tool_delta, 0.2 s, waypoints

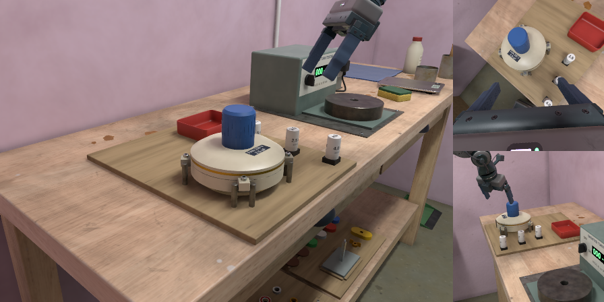R 166 122 665, -48 87 -12, -8 10 99, 110. Camera 334, 1 39 92, 100 -2 0

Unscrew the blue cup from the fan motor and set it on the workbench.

R541487530497493498500
